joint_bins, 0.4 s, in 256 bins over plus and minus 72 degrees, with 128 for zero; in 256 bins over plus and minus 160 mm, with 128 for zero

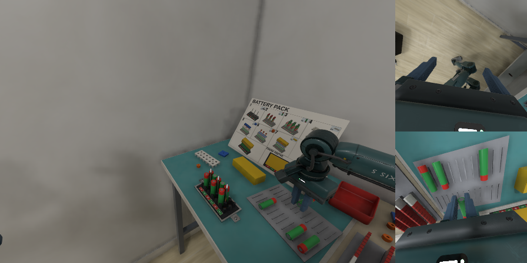R joints 88 40 -86 96 -97 95 -74, 501 -197 62, 7 -8 -99, 79 62 0, 17. L joints 82 135 -66 135 -73 99 -118, 141 469 140, 0 0 -100, 87 -50 0, 110. Torso joints 285. Base. Head 14 25. Camera 119 22 447, 88 22 -42, 24 -97 0

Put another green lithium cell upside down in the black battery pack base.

129 117 141 102 155 133 122 21 128 128 128 128 128 128 128 255 128 128 128 128 128 128
